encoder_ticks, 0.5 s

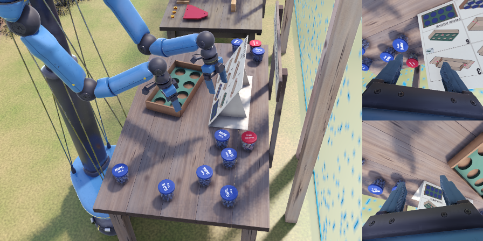R joints -31 18 96 5 -103 -26, 496 54 223, 13 17 -98, -85 53 -2, 72. L joints 0 26 89 2 -99 -10, 636 214 256, 28 -3 -96, 17 99 2, 81. Torso joints 815. Base. Camera 1185 -913 1304, -40 58 -71, 86 50 -7
1696,2251,3144,2100,880,1754,72,2052,2342,3065,2067,919,1936,81,815,0,0,2048

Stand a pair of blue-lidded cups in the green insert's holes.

1693,2252,3143,2097,880,1757,72,2056,2341,3067,2070,919,1933,81,815,6,-7,2034
